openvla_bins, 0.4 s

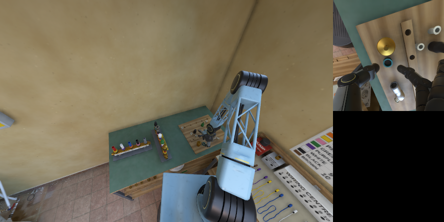R 389 311 1126, 0 65 76, -7 -76 65, 47, tips 0 -36 176, 30 125 157, 0 34 178, -30 125 157. Base. Head 3 47. Camera 1103, 0 -68 -73

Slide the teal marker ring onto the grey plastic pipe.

128 139 140 128 128 128 62 128 132 128 128 128 128 128 124 128 128 128 128 128 128 128 128 128
